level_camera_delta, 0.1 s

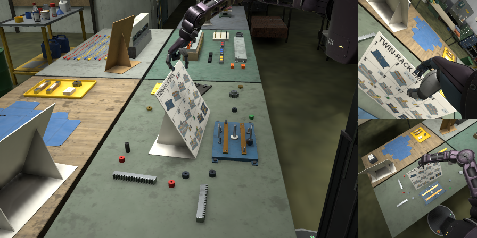R -5 428 1266, 19 98 -2, -98 19 12, 40, tips 12 13 104, 20 66 105, 6 66 105, -8 34 56, -18 33 50. Base. Camera 739, -1 46 89, 100 2 0

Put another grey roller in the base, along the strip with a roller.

R503509444500484503501t500500500i500500500m500500500r500500500l501500499 B500500500
